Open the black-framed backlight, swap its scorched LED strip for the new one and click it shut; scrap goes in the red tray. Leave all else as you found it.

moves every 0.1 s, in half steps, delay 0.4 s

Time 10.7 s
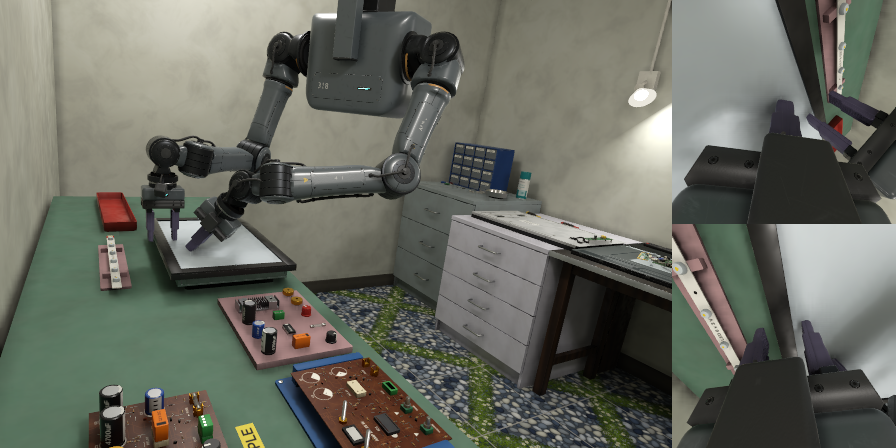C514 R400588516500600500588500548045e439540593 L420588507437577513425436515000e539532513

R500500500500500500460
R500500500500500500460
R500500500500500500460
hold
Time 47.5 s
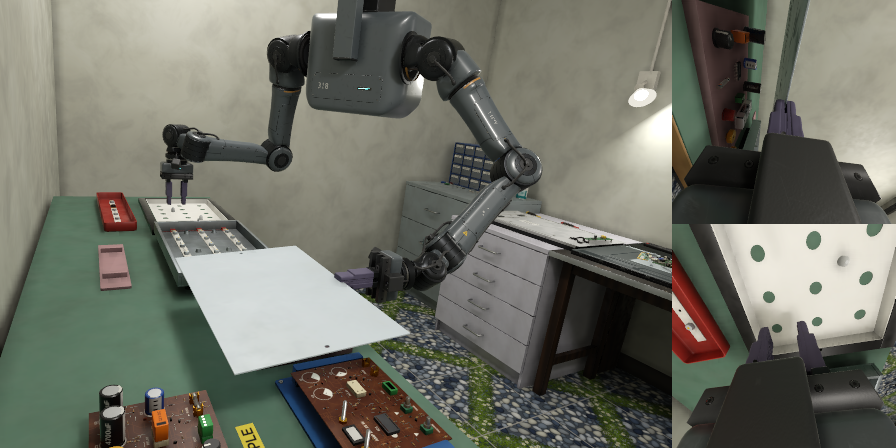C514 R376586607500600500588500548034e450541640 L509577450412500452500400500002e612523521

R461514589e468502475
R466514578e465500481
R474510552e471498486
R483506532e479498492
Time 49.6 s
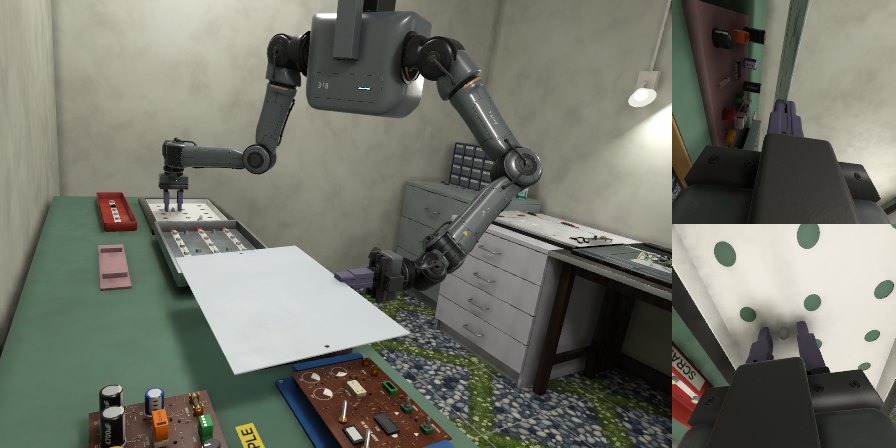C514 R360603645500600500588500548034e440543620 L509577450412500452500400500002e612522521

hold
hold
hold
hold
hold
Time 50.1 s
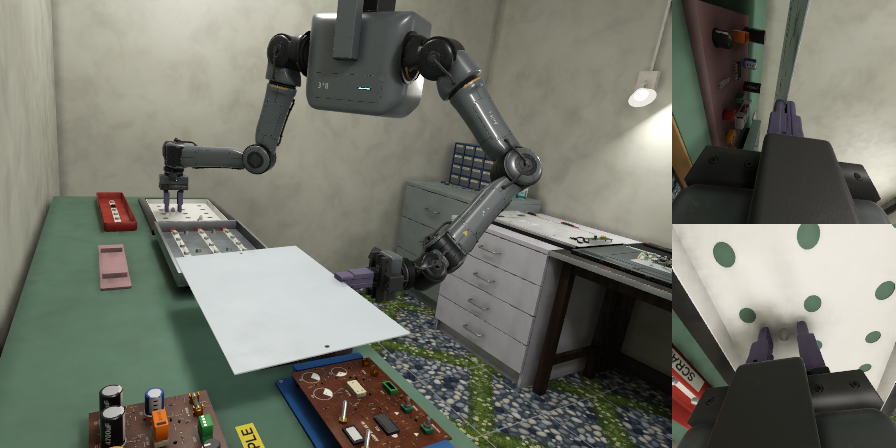C514 R360603645500600500588500548034e440543619 L509577450412500452500400500002e612522521

R500498500
R501488498
R498472499
R497446501
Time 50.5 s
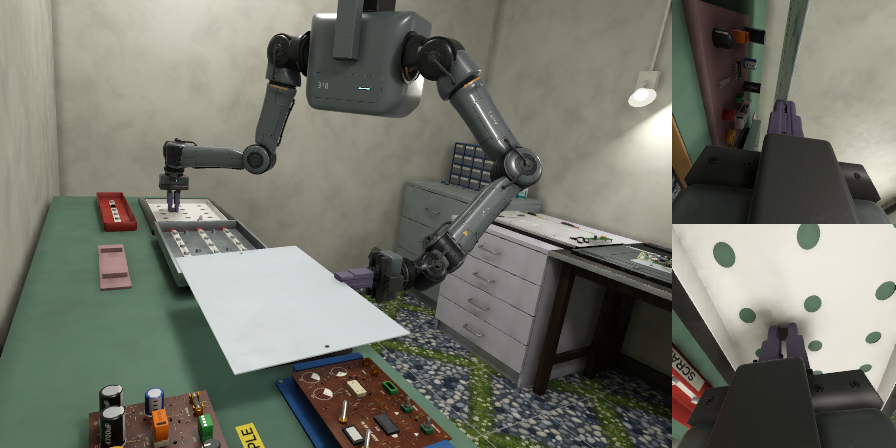C514 R360603645499600500588501548012e440543619 L509577450412500452500400500002e612522521

R500426500
R506428490
R512442472
R527466446e520492543
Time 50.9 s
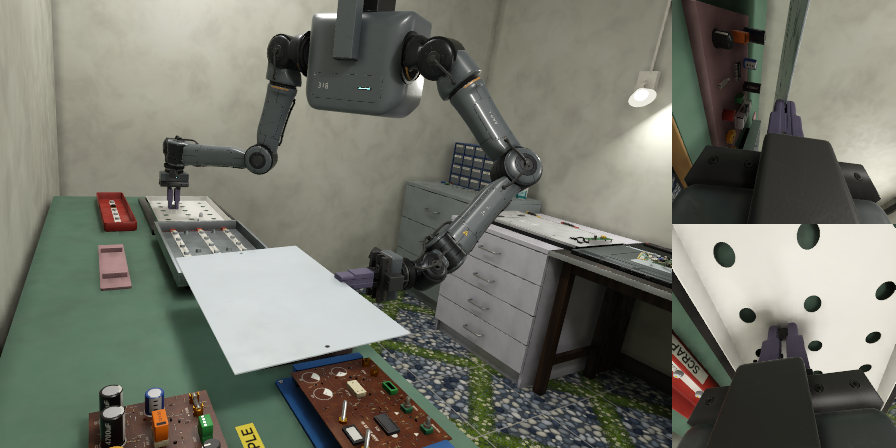C514 R360598645499600500588501548012e441543621 L509577450412500452500400500002e612522521

R539488423
R545500413
R547502406
R547500406
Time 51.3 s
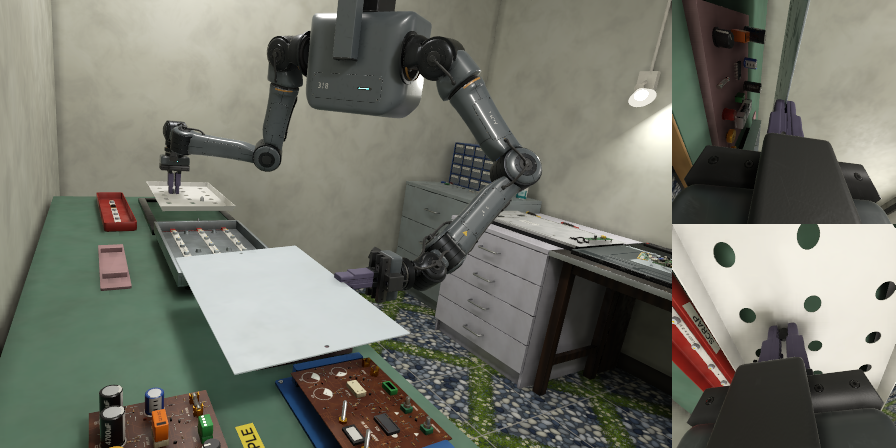C514 R362584641499600500588501548012e444541636 L509578451412500452500400500002e612522521

R544498407
R544498407
R545500405e492496514
R547500406
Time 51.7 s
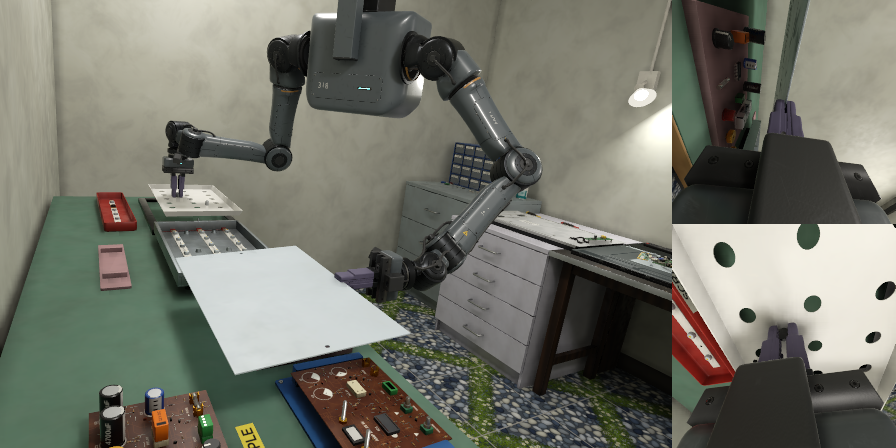C514 R372584621499600500588501548012e451540640 L509577450412500452500400500002e612522521

R544498407
R545498405
R545498405
R543498404
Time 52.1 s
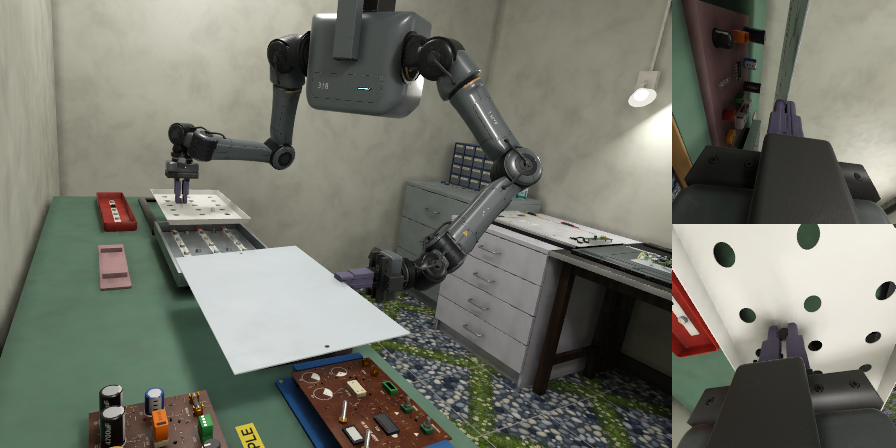C514 R383584600499600500588501547012e452539644 L509577450412500452500400500002e612523521

R543500404
R543498404
R543498404
R543498404
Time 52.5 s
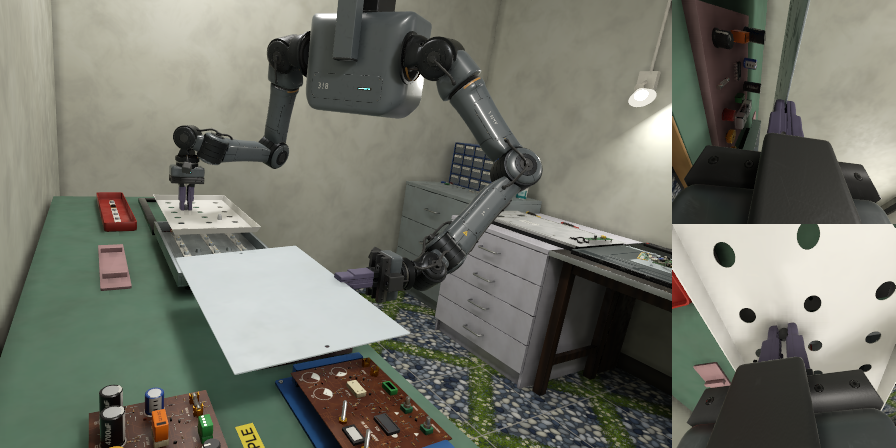C514 R394584580499600500588501547012e447539643 L509577450412500452500400500002e612523521

R542498406
R540498414498500499500
R534500427
R521508452
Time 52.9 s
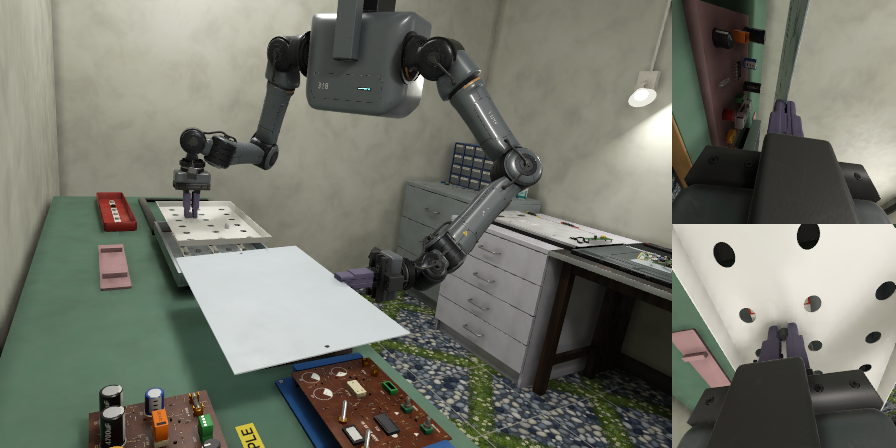C514 R404584559499600501588501548012e439540635 L509577450412500452500400500002e612523521

R508514476
R503510492
hold
hold
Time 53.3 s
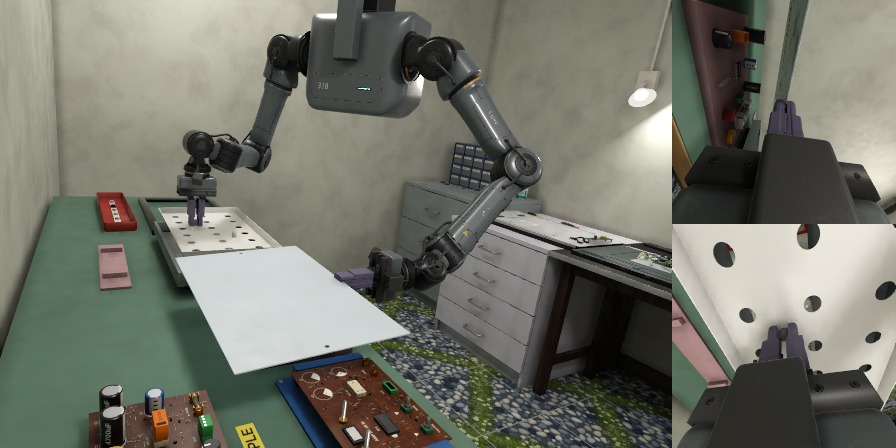C514 R412584542499600500588501547012e435541623 L509577450412500452500400500002e612523521

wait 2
R500508500
R500518500
R501526498
R498530499
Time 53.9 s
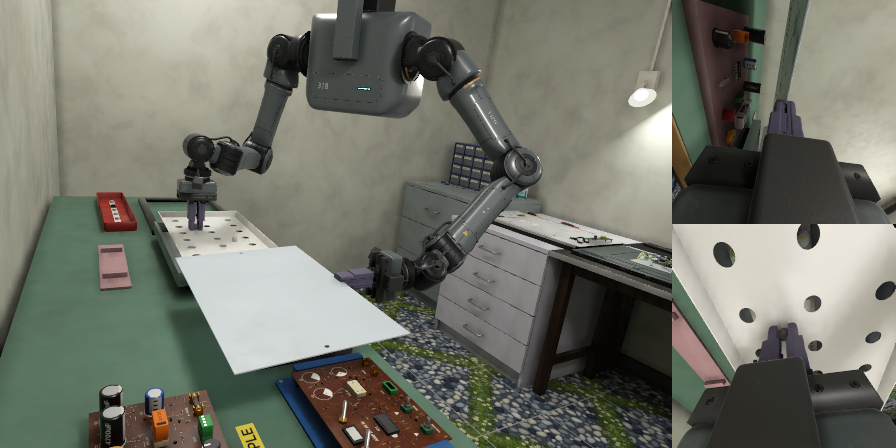C514 R413586540499600500588501547012e437542620 L509577450412500452500400500002e612523521

R500526500
R500518500
R500508500
hold
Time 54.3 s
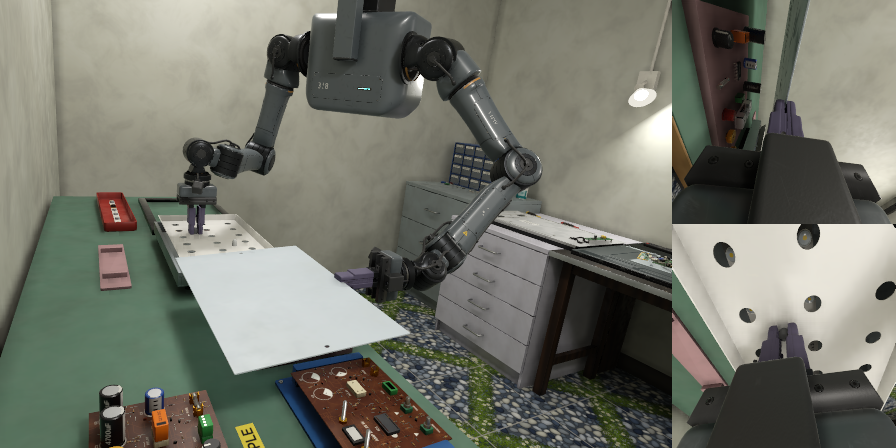C514 R413590540499600500588501547012e440543619 L509577450412500452500400500002e612523521

hold
hold
hold
R499500497
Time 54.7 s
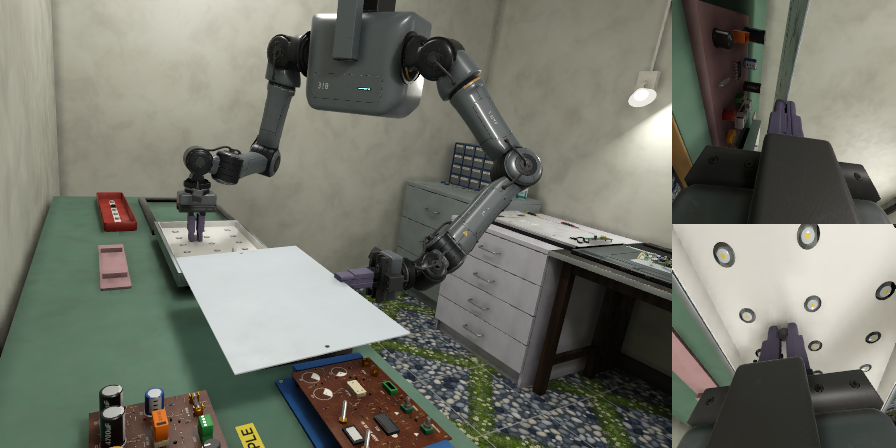C514 R413594540499600500588501547012e444544618 L509577450412500452500400500002e612523521

R499498497
R499498497
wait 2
R500500500500500500533
hold
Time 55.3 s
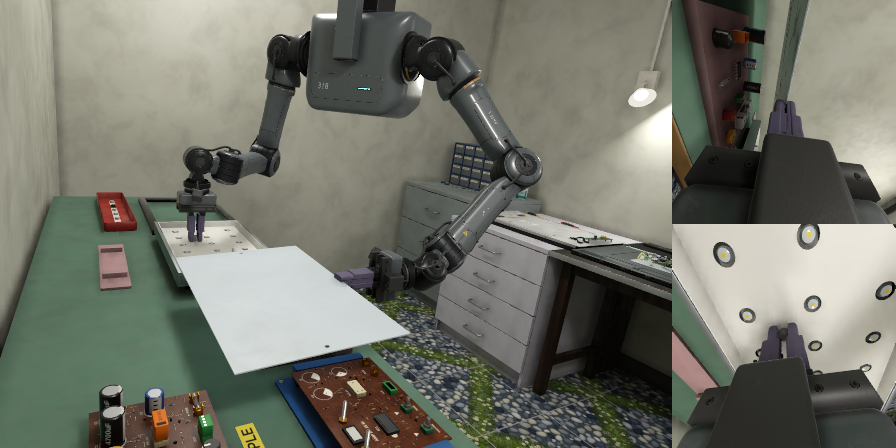C514 R413594540499600500588501547012e444544618 L509577450412500452500400500002e612523521

hold
hold
hold
hold
R500498500 L499498502
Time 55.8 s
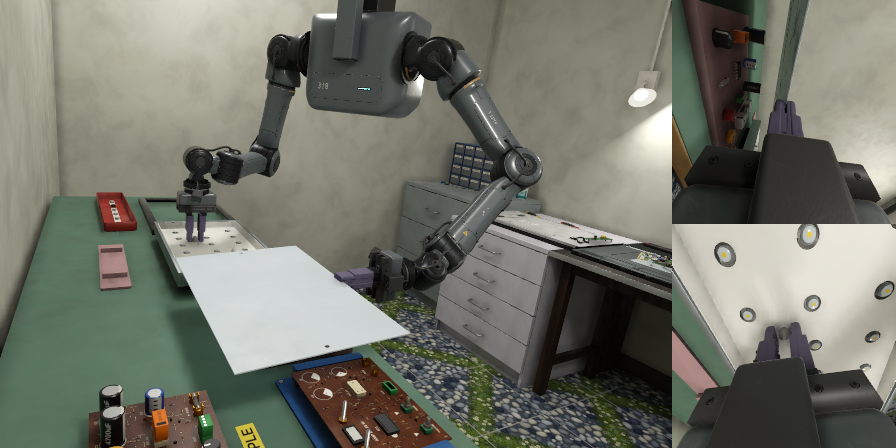C514 R413594540499600500588501547026e444544618 L509577450412500452500400500002e612523521

R500488500 L494498510
R500476500 L484498525
R495458504 L472500549
R485446512 L461498570500502504500
R464458532e463488522 L453498586
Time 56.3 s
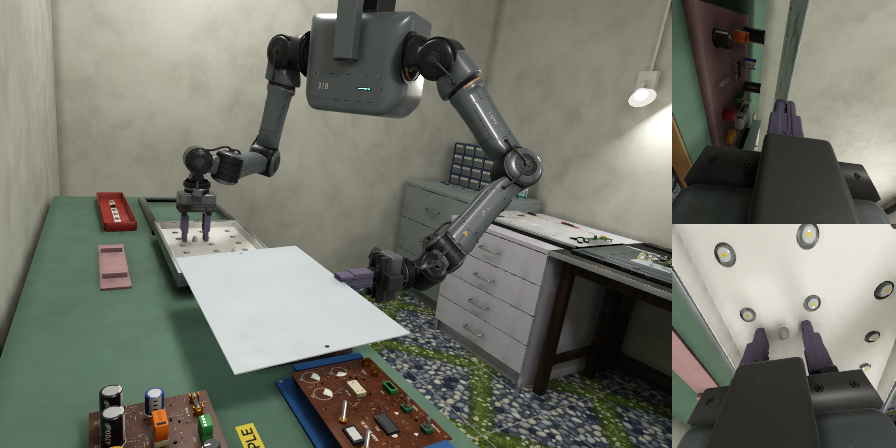C514 R413594540499600500588501547045e444544618 L509577450412500452500400500002e612523521

R444476548 L450498591
R434490560501500498500 L448500595
R428496566 L449498593
R425498567 L448498595
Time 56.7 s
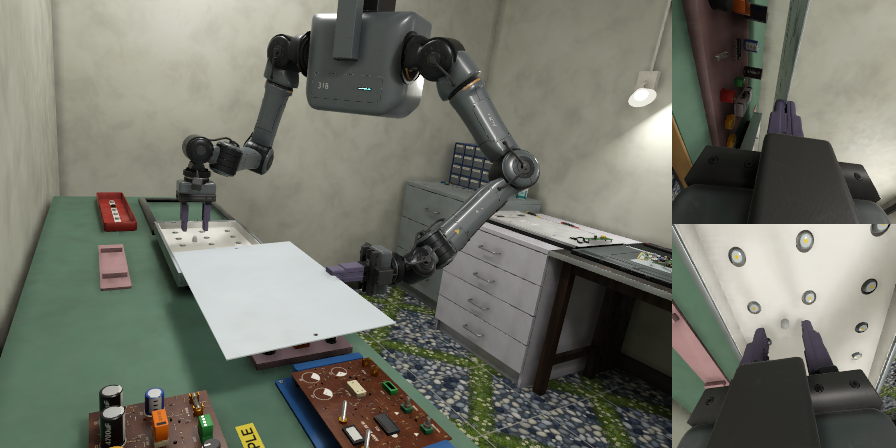C514 R412585541499600500588501548045e436542621 L503578461412500452500400500002e612524525

R425498564 L448498595e479522534
R424498566 L449498593
R427496565500500500500 L447498592
R432498559 L448500595
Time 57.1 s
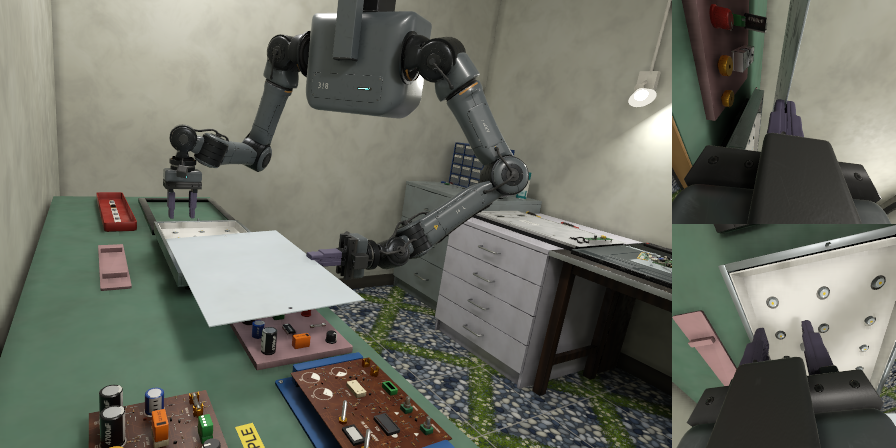C514 R398582553500600500588500547045e435541627 L492578481412500452500400500002e610529534

R442498551 L448498595
R458498537 L449498593
R475498522 L449500593
R488500509 L449504593e455516545
